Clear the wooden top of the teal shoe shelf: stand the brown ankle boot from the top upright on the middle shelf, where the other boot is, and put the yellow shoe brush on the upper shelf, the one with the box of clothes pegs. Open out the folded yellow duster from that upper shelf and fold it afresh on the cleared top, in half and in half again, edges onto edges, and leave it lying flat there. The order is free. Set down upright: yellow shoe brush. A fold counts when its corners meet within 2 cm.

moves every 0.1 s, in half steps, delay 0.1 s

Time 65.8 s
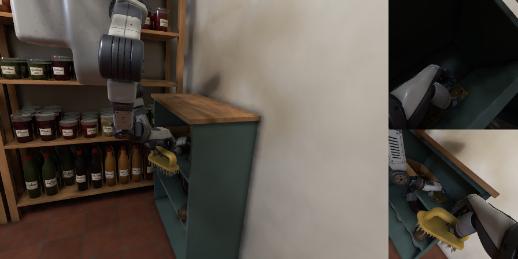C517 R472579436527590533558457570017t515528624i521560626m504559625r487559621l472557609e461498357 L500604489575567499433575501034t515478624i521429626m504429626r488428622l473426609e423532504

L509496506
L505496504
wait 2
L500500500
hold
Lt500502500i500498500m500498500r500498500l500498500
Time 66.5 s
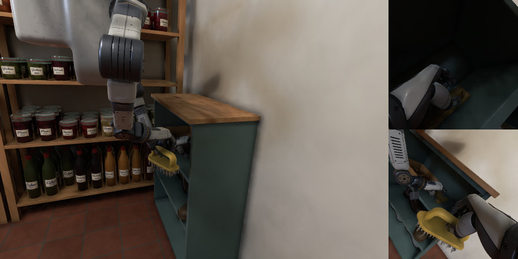C517 R472579436527590533558457570017t515528624i521560626m504559625r487559621l472557609e461498357 L502603490575567499433575501034t515478624i521429626m504429626r488428622l473426609e423531506

L497498500
L494494502501498502500
L490492507504498505500
Rt499507499r501499500 L490488510507498510500
L489490515512496516500
L490492520515496521500
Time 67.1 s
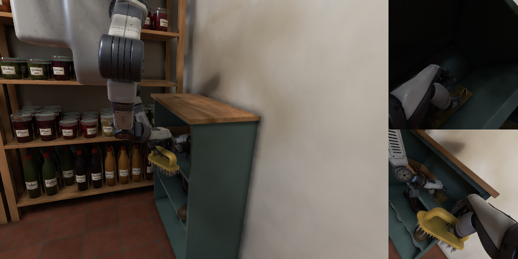C517 R472579436527590533558457570017t515528624i521560625m504559625r487559621l472557609e461498357 L500602491572569502430572502037t515479624i521427626m504427626r488426622l473424609e416531511

L490496524518494524500
L493498525520494525500e459498505
L493500525522494526500e463500490
L493500525522494526500
L493500525522494526500
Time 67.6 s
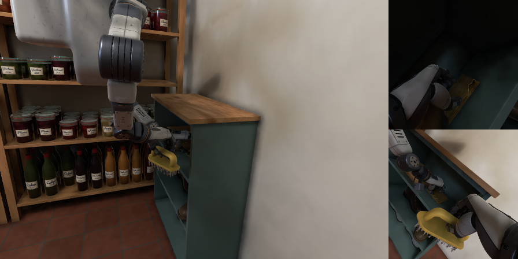C517 R472579436527590533558457570017t515528625i521560625m504559625r488560622l472557609e461498357 L497601498554582518416553509038t515479624i521427626m504427626r488426622l473424609e404531514

L493500525520494525500e478502449
L493500528520494525500e492502469
L494502526522494526500e504502495
L494504522520496525500e513500515
L494504522516498523500e514500519
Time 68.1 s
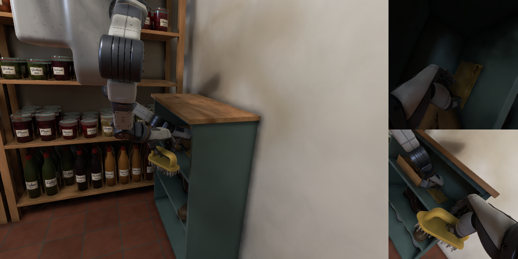C517 R472579436527590533558457570017t515528625i521560625m504559625r488560622l472557609e461498357 L495601506532588536405530511038t515479624i521427626m504427626r488426622l473424609e400532505

L495502516512498516500e511500512
L496500508508498511500
L498500504
hold
hold
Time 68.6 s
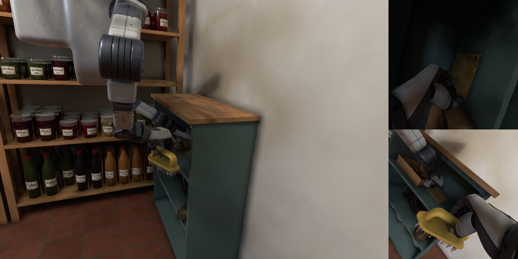C517 R472579436527590533558457570017t515528625i521560625m504559625r488560622l472557609e461498357 L493602510519587545402516511038t515479624i521427626m504427626r488426622l473424609e402531508

Rt501507498m500499499
hold
L503504500500498500500
L508508501502496499500e516502498
L514512502503492500500e526504498
L517514503503490500500e530504493
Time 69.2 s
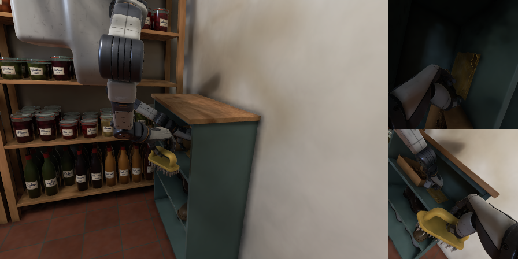C517 R472579436527590533558457570017t515528624i521560625m504559625r488559622l472557609e461498357 L494603510519587546402516510038t515479624i521427626m504427626r488426622l473424609e404532508

L515514504501490502500
L512512503501490502500
L510510503501490502500
L507510502500490503500
L505508504500492503500
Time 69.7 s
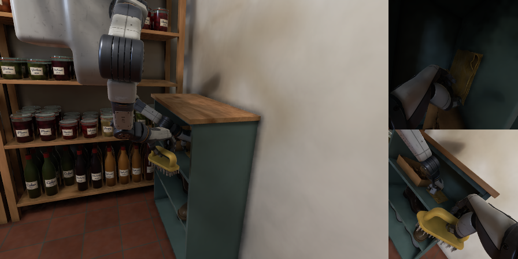C517 R472579436527590533558457570017t515528624i521560625m504559625r488559622l472557609e461498357 L497606511513586549401514501038t515479624i521427626m504427626r488426622l473424609e411533505

L505504504500494503500
L503502500
hold
hold
L500502500
L500504500500498500500t500499500i500502500m500501500r500505500l500505500
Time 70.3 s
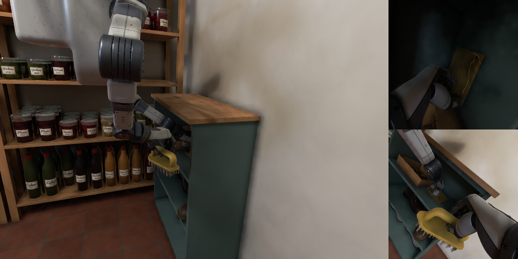C517 R472579436527590533558457570017t515528624i521560625m504559625r488559622l472557609e461498357 L498607512509587549401512496038t515479624i521427626m504427626r488426622l473424609e414533503

L498502501498498501500t501494499i500504499m501502499r500507500l500507500
L497502502t501496500i500504500m500505500r500504500l500504500
L496502501499502498500i500502500m500501500r500504500l500504500
L496500501498502497500t500498500i500503500m500504500r500502500l500502500
L496500501498502497500t501500501i500501500m500501500r500503500l500503500
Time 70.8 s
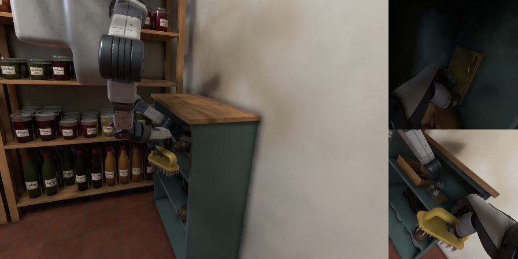C517 R472579436527590533558457570017t515528624i521560625m504559625r488559622l472557609e461498357 L498608512509587549401512496030t514476624i521431625m504430625r488432622l473430609e413533503

L496502501498502497500t501497500i500503500m500502500r500503500l500503500
L494502499498502494500t501493499i500505499m500503499r500504500l500504500
L493502500498502494500t501490498i500507499m500504499
L496500501498504494500t502491498i500506499m500504499r500503500l500503500
L496500501499504491500t502493498i500504499m500503499r500503500l500503500
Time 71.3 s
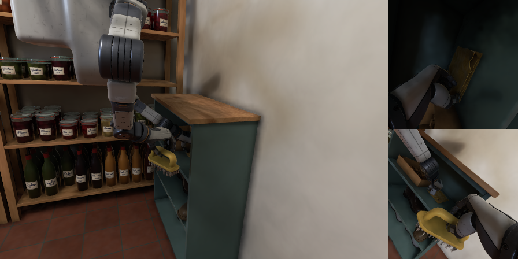C517 R472579436527590533558457570017t515528624i521560625m504559625r488559622l472557609e461498357 L496608512513588547401516497019t514469623i521436625m504434625r488437622l473435609e411533504

L494500502499504491500i500503499m500503500
L494502502499504491500t500497500m500503500r500502500l500502500
L496500501499504488500t500498500
L494500499499504491500t500498500i500502500m500502500r500502500l499502500
L497500500498504494500t500498500i500502500m500502500r500502500l499502500
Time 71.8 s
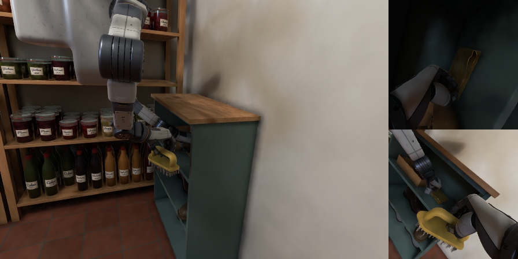C517 R472579436527590533558457570017t515528624i521560625m504559625r488559622l472557609e461498357 L495608512522587545403525501007t516461622i521441624m504438624r488440622l473438609e408532506

Li500502500r500502500l500502500
Lt500498500i500502500m500502500r500502500l500502500
L500500500t500498500i500502500m500502500r500502500l500502500
Lt500498499i500502500r500502500l500502500
Lt500497499i500502500m500502500r500502500l500502500
L500496500497500500500i500502500m500502500r500502500l500502500
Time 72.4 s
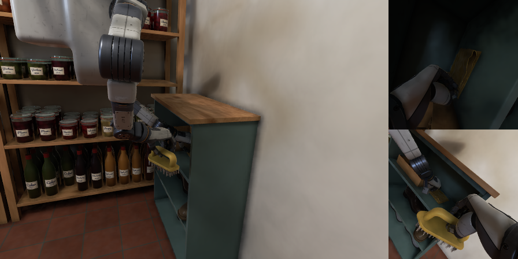C517 R472579436527590533558457570017t515528624i521560625m504559625r488559622l472557609e461498357 L495608512525586544404527502000t516458621i521445624m504442624r488444622l473442609e407532507

L499492498496502495500
L499486498494504492500i500502500
L498482497493504490500t500498500m500501500r500501500l500501500
L498480497495504489500r500501500
L499482496495504489500t499504503i500502501m500503501r500506500l500504500
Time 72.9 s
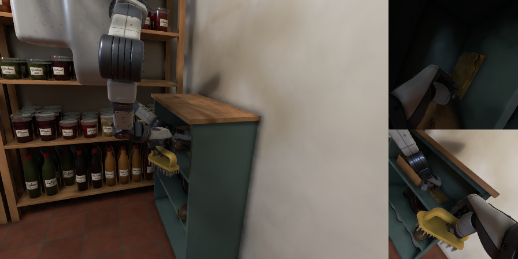C517 R472579436527590533558457570017t515528624i521560625m504559625r488559622l472557609e461498357 L495605511532586539406533503000t516457621i521446624m504444624r488446622l473444609e404532510

L499486498494504492500t499503503m500503501
L500490497496502495500t500502502i500503501m500504501r500502499l500502500
L500494497t500497501i500503500m500504500
L499498498499500498500t501497499i500502499m500501499r500498500
Lt501492498i500505498m500502499
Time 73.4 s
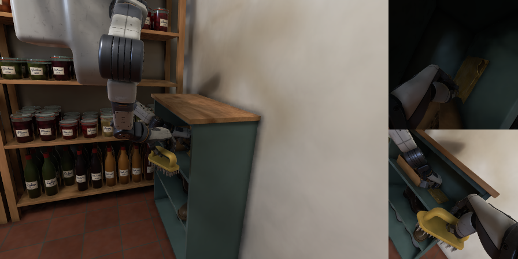C517 R472579436527590533558457570017t515528624i521560625m504559625r488559622l472557609e461498357 L495602510537586536408538504000t515460625i521448626m504448625r488450621l473447609e401531512

Lt501488496i499508498m500503499
Lt500496499i500504499m500501500
Lt500499499i500501499m500499500r500498500l499498501
L503500500501500502500t501510501i500489502m500490501r499490501l499490501
L504500499504500505500t501520501i501482501m500482501r500479500l499480501
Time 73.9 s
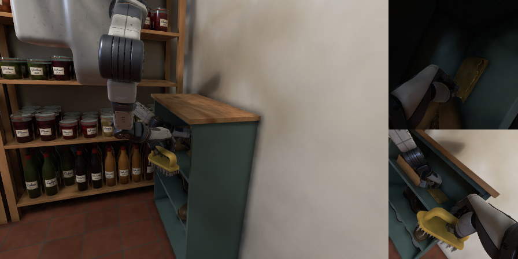C517 R472579436527590533558457570017t515528624i521560625m504559625r488559622l472557609e461498357 L495602510537586535408538504000t514458624i521448626m504449625r488448622l472446609e401531512

L504500499506502505500t500523500i500480500m500479500r500482500l501480500
L504502499508502507500i500485498r501490499l501486499
L506502501506500508500m500491500r500492499l501492499
L506500501506500508500t500503500r500495500
L504500499508502507500l500498500
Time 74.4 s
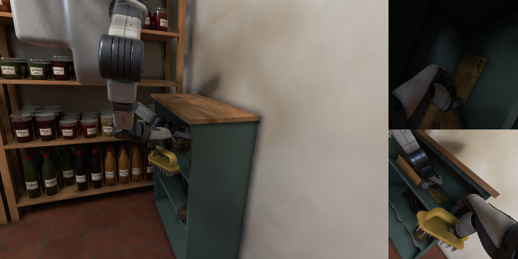C517 R472579436527590533558457570017t515528624i521560625m504559625r488559622l472557609e461498357 L496602510532586540406532507041t515481624i521425625m504426625r488427621l473423609e403531510

L504502499508502507500
L504502499506500508500
L506502501506500508500
L507502500508500507500
L506502498508502507500
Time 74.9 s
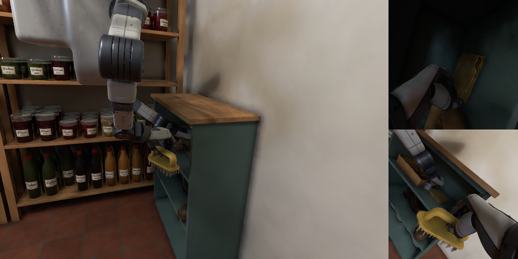C517 R472579436527590533558457570017t515528624i521560625m504559625r488559622l472557609e461498357 L497602511526585545404525509042t515482624i521425625m504425626r488424622l473422609e405532509

L504502499506502508500
L506504501506500508500
L507510502505498511500
L507516502505496514500
L507518502505496514500
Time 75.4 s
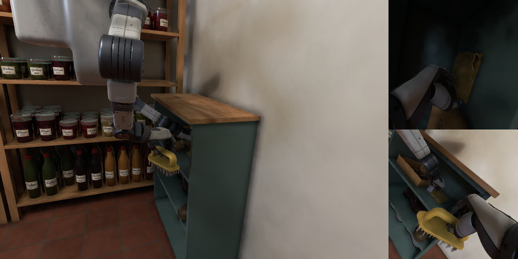C517 R472579436527590533558457570017t515528624i521560625m504559625r488559622l472557609e461498357 L498604511519585550402516510042t515482624i521425625m504425626r488424622l473422609e409532508

Rt501507499m501500500r500498499 L506516501504496512500
L503512500501496509500
L503508500501498504500
L503506500500498503500
L503504500
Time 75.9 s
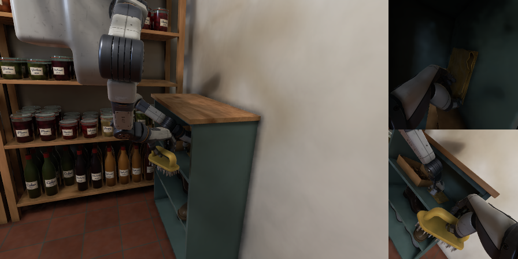C517 R472579436527590533558457570017t516528625i521560625m505560625r488559621l472557609e461498357 L499608511510585552401507508042t515482624i521425625m504425626r488424622l473422609e415532505

hold
L500500500
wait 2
L501502502
L501504502
L501504502502502499500i499500501
L502506503
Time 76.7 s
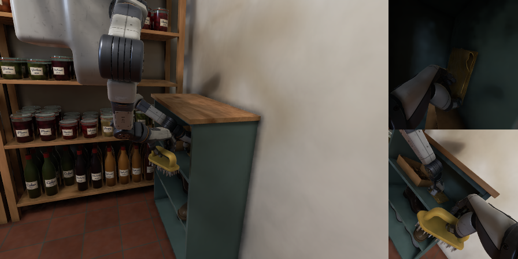C517 R472579436527590533558457570017t516528625i521560625m505560625r488559621l472557609e461498357 L500608511510585552401507507042t515482624i521425625m504425626r488424622l473422609e416532505

L502506503499500498500t501499500
L501506504499500498500
Li501498500
hold
Lt503499500
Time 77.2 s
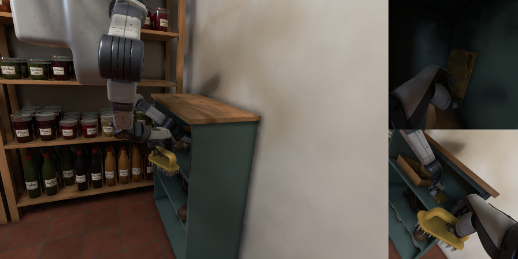C517 R472579436527590533558457570017t516528625i521560625m505560625r488559621l472557609e461498357 L500608512512584552401508508042t514482624i520426626m504425626r488424622l473422609e416532505

Li501498500
L498506501501500502500
L499504498508496504500t504499500
L499500496513494508500t502499500i501500500m500501500r500503500l500504500
L500500497510496507500t501495500i500502500m500502500r500506500l500507500
L503502498t500491499i500505499m500503499
L504502499t500488498i500507499m500504499r500504500l500504500
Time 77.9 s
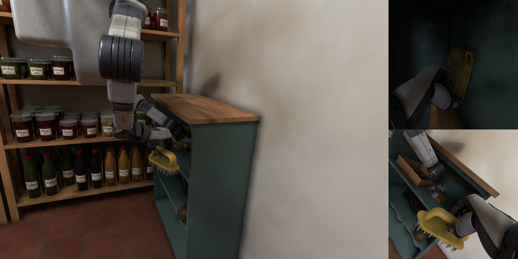C517 R472579436527590533558457570017t516528625i521560625m505560625r488559621l472557609e461498357 L500608511507581558400504506040t516481624i521425625m504426626r488427622l473425609e418532502

L503502500t500490498i500507499m500504499r500503500l500503500
L503500500t500493499i500506500r500503500l500503500
L506500501499502498500i500505500m500503500r500504500l500503500
Lt500497500i500504500m500503500l500503500
L504502499t500496499i500504499m500504500r500504500l500504500
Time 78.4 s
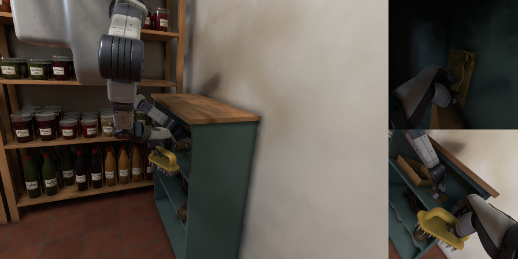C517 R472579436527590533558457570017t516528625i521560625m505560625r488559621l472557609e461498357 L502608511507581558400504507021t516468622i521434625m504430624r488433622l473431609e420532502

Li500504499r500503500l500504500
Lt500496500m500503500r500503500
Lr500502500l500502500
Lt500498500i500502500m500502500r500502500l500502500
Lt500501500m500502500r500503500l500503500
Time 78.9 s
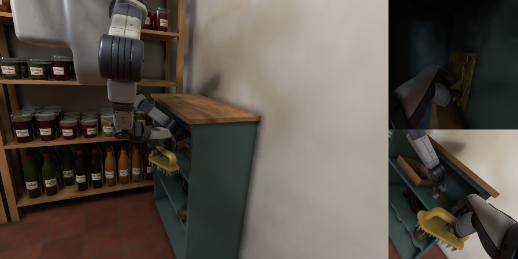C517 R472579436527590533558457570017t516528625i521560625m505560625r488559621l472557609e461498357 L502608511508581558400505507011t516463622i520438624m504435625r488438622l473436609e420532502

Lt500501500
Lt500498500i500503500m500502500
L501500502499500498500m500502500
Lt500496499i500503500r500501500l500501500
L500500500499502498500t500497499i500503499m500503499r500502500l500502500
L500500500499502498500t500497499
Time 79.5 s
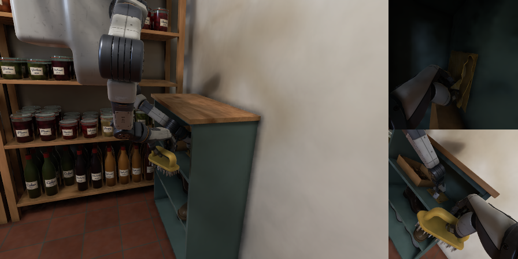C517 R472579436527590533558457570017t516528625i521560625m505560625r488559621l472557609e461498357 L502608511508581558400505507005t516460622i520442624m504439624r488441622l473439609e420532503

L501500502499502498500i500502500m500502500r500502500l500502500
L501500502498502497500
hold
L500500500499502498500t500498500i500502500m500501500r500501500l500501500
L503500500499502498500r500502500
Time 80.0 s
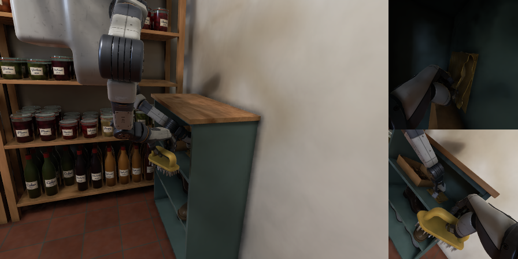C517 R472579436527590533558457570017t516528625i521560625m505560625r488559621l472557609e461498357 L503608511511582556401508508002t516459621i520443624m504441624r488443622l473441609e419532503

Lt500497500m500502500l500502500
L501500502499500498500i500503499
L500498500496500495500t500496499m500502500r500501500
L497494500494502492500i500504499r500502500l499502500
L497488500492504489500t500496499m500502500
